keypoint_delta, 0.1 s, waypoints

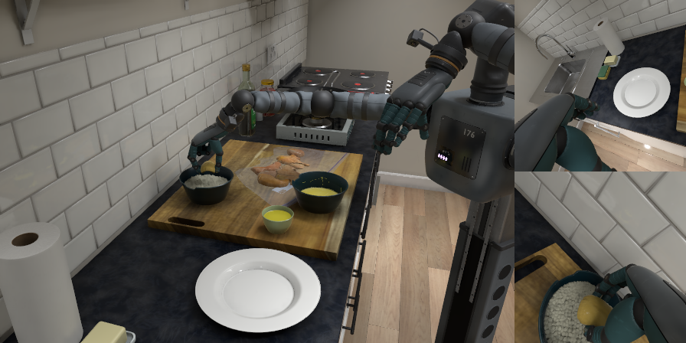R -149 534 1151, -1 100 0, -100 -1 8, 34, tips 15 18 125, 24 65 125, 7 67 126, -9 40 65, -21 39 58. L 274 307 788, 0 100 0, 89 0 46, 96, tips 15 12 123, 21 -106 124, 4 -106 125, -13 -107 122, -28 -104 102. Camera 655, 0 43 90, 100 1 0

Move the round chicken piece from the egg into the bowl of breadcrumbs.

R500520500484500501515500498t500506499i500498500m500497499r500500500l501500499 L500500500499501500499501500
